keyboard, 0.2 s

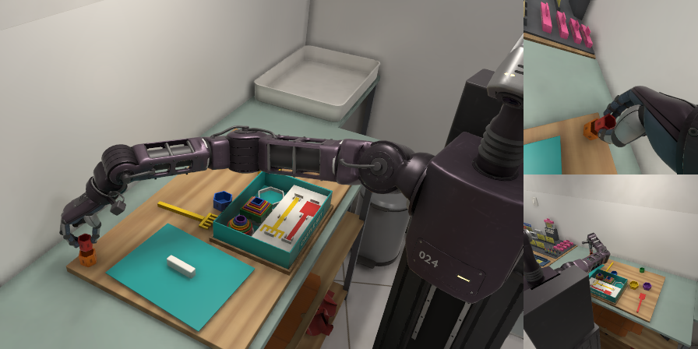R -344 687 699, 0 100 0, -98 0 -20, 20, tips 12 22 104, 20 55 105, 5 55 105, -9 35 47, -18 36 43. Base. Camera 773, 3 58 81, 100 -5 0

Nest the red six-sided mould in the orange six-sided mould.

> f4 x15
